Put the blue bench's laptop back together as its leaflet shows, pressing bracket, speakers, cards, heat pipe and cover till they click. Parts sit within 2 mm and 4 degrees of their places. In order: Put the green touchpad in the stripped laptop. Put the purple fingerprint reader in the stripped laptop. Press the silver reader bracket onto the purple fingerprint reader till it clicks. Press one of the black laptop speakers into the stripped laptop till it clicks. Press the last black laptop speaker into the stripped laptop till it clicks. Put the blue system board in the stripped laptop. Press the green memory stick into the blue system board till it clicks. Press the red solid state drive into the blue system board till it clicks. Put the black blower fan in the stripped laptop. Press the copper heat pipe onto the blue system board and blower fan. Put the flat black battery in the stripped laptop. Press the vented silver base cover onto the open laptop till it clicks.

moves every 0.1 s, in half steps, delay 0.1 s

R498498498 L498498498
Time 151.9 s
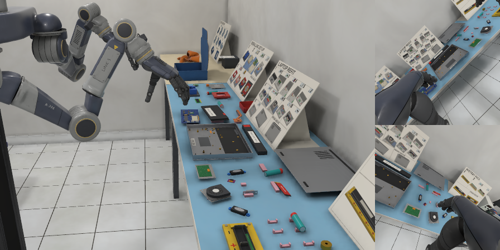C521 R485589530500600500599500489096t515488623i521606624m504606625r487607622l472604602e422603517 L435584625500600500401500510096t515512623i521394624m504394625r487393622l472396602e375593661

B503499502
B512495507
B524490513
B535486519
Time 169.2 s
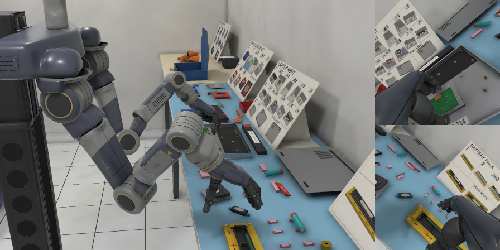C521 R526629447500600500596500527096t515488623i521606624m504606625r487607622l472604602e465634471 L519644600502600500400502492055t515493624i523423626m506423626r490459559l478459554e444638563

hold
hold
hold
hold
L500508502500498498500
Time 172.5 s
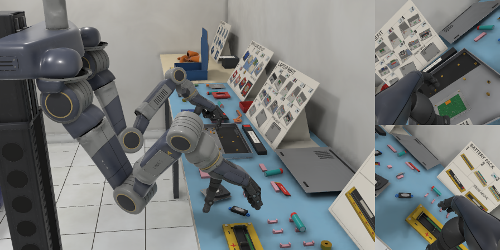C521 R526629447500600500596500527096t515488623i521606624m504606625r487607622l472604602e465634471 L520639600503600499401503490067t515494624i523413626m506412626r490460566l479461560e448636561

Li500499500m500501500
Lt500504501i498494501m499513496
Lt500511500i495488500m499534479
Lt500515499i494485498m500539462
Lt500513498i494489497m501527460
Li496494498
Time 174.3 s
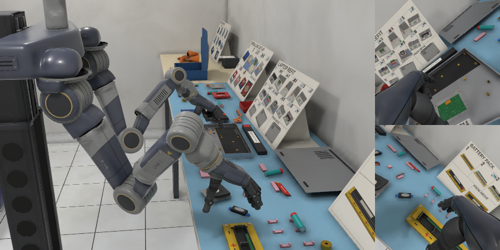C521 R526629447500600500596500527096t515488623i521606624m504606625r487607622l472604602e465634471 L520639600503600499401503490071t515512623i515395624m506456575r490460566l479461560e448636561

L511498447500510500500t500485499i500517497
L516500425500514502500i500512493
L522500411500518502500t501493493i501512483
L525498403500520500500t501490487i501511487
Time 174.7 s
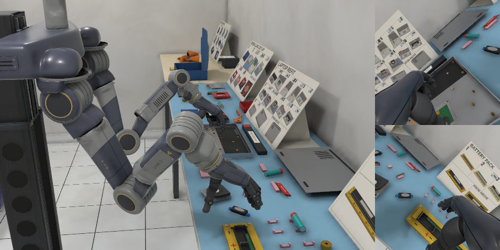C521 R526629447500600500596500527096t515488623i521606624m504606625r487607622l472604602e465634471 L524639584502600499400502502043t515494622i515417616m506456575r490460566l479461560e446636558

L525498399500520500500t501490485i501510491e497492472
L523500399500518500500t501489489i501510498
L525500399500518500500t501489495i502512500
L525498399500520502500t501490498i502511500
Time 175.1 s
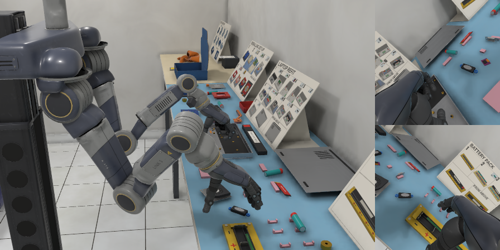C521 R526629447500600500596500527096t515488623i521606624m504606625r487607622l472604602e465634471 L530639561502600500401502516021t517480607i517432608m506456575r490460566l479461560e445635553

L525498399500520500500t501490500i501505500
L523500399500520500500i500503500
L523500403500520500500t500495500e515480469
L522502411500516500500t499503499i500503499
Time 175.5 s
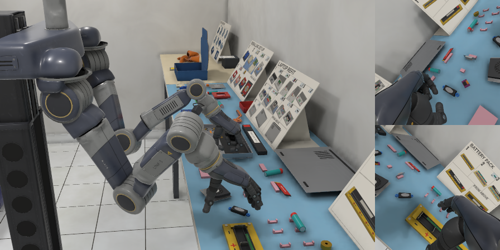C521 R526629447500600500596500527096t515488623i521606624m504606625r487607622l472604602e465634471 L536639541500600500405500530009t518471607i518438608m506456574r490460566l479461560e448632549

L515520435500512500500t500498497i501508496m500500497r500499498l500499498
L506540466500508500500t500497500i500501500m499500500r500499500l500499500
L501542488t501497501i500498501m500500501
L498532500t501500500i500498501m500500501r500500501l500501501
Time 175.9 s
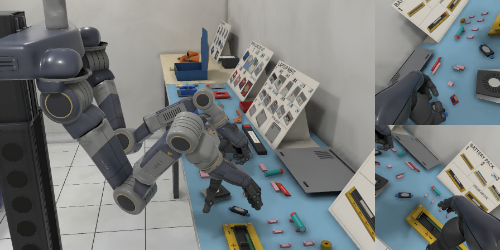C521 R526629447500600500596500527096t515488623i521606624m504606625r487607622l472604602e465634471 L539645528500600501407499538004t517468606i518442607m506457573r490459565l479460559e449630545

L498518502t500499500i499498500
hold
hold
hold
hold
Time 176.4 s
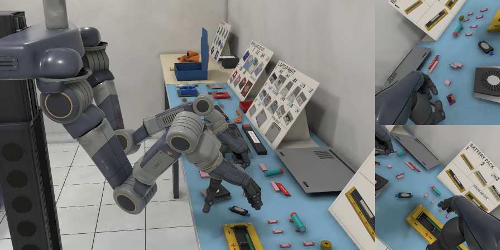C521 R526629447500600500596500527096t515488623i521606624m504606625r487607622l472604602e465634471 L539648528500600500407500537005t518467606i518439607m506456574r490459566l478461560e447631546

hold
L496498504
hold
L498498504
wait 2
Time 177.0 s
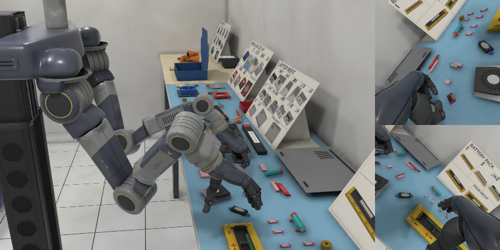C521 R526629447500600500596500527096t515488623i521606624m504606625r487607622l472604602e465634471 L539648528500600500407500537005t518467606i518439607m506456574r490459566l478461560e447631547

L494508490
L491518482
L491530484
L496536490500498498500
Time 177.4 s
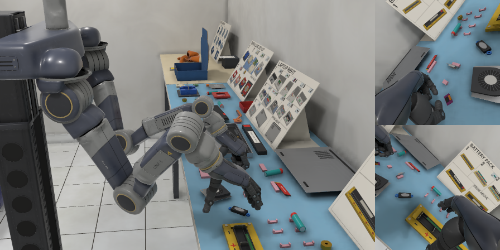C521 R526629447500600500596500527096t515488623i521606624m504606625r487607622l472604602e465634471 L538650527500600500407500537005t518467606i518439607m506456574r490459566l478461560e446632547

L496534496
L496524500498500500500
L498512502
Li500500501
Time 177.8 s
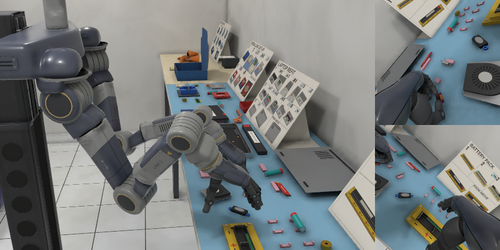C521 R526629447500600500596500527096t515488623i521606624m504606625r487607622l472604602e465634471 L537657525500600500407500537004t518467606i518439607m506456574r490459566l478461560e443634548

hold
Lt500496500i500503501
Li500504501
Lt500500501i500504501m500500501
Lt500501500i500504501
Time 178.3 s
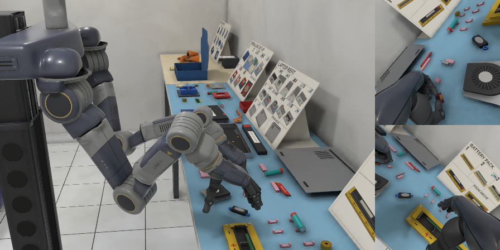C521 R526629447500600500596500527096t515488623i521606624m504606625r487607622l472604602e465634471 L538657525500600500407500537002t517466606i518441607m506457574r490459566l478461560e443634548

Li500505501
Lt500499499i500501499
Lt500496498i500501499m500500497r500500498l501499498
L496502502r500500497
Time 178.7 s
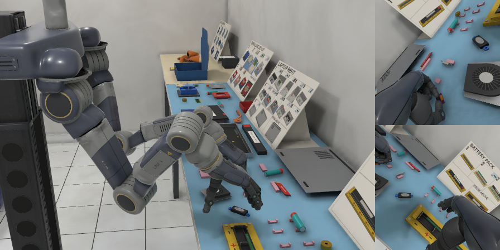C521 R526629447500600500596500527096t515488623i521606624m504606625r487607622l472604602e465634471 L538657525501600500407501537002t518467607i519445608m506457574r490459566l478461560e443634548

L496490502m500500497r500500497l501500497
L498476502m500500497r500500497l500500498
L498452502
L496438508i501504498m500500497r500500497l500499498e519482481
